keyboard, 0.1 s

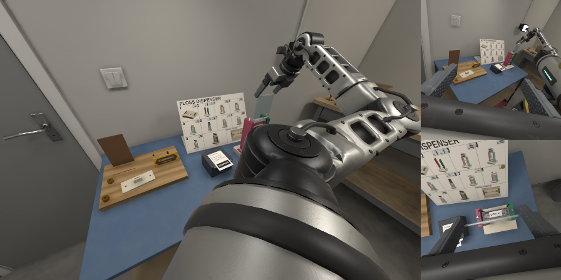R 245 200 610, -24 84 49, 90 0 44, 97. L -406 60 -175, 34 16 93, 94 -7 -33, 110. Base. Head -66 37. Camera 557, 0 60 80, 100 0 0

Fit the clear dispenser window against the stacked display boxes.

R> f1 x4
